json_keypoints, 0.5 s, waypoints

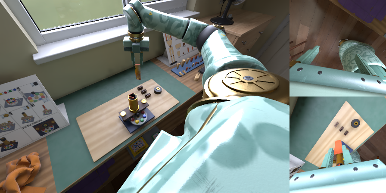R 472 -446 993, 1 0 -100, -79 -61 -1, 27. L 243 297 673, 0 0 -100, 0 -100 0, 110. Base. Head -52 49. Camera 130 -62 1327, 40 -52 -76, -79 -61 0
{"right": {"points": [471.8, -446.2, 1113.0, 491.1, -431.6, 993.2, 453.8, -460.3, 992.9]}, "left": {"points": [243.5, 297.0, 792.7, 243.4, 232.1, 672.7, 243.4, 362.1, 672.7]}, "base": [0.0, 0.0, 0.000], "head": [-0.916, 0.862]}

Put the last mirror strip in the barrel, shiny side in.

{"right": {"points": [431.5, -393.8, 1163.7, 451.7, -391.8, 1043.8, 412.6, -391.9, 1043.6]}, "base": [-0.1, 0.0, 0.000]}
